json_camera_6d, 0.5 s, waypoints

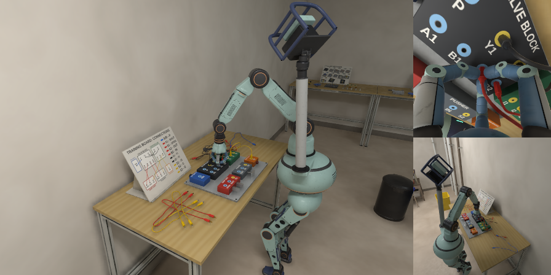R 76 166 1610, 1 92 40, 18 -39 90, 8, tips 0 -12 131, 10 6 132, -11 6 132. Base. Camera 1661, 0 -92 -39
{"arm": {"position": [0.076, 0.166, 1.610], "rotation": [-0.984, -0.062, 0.169, 0.180, -0.390, 0.903], "gripper": 0.008, "thumb": [0.000, -0.012, 0.131], "index": [0.010, 0.006, 0.132], "middle": [-0.011, 0.006, 0.132]}, "base": [0.000, 0.000, 0.000]}

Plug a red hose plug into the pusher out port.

{"arm": {"position": [0.077, 0.139, 1.599], "rotation": [-0.984, -0.062, 0.169, 0.179, -0.390, 0.903], "gripper": 0.022, "thumb": [0.000, -0.019, 0.132], "index": [0.017, 0.010, 0.132], "middle": [-0.017, 0.009, 0.132]}, "base": [0.000, 0.000, 0.000]}
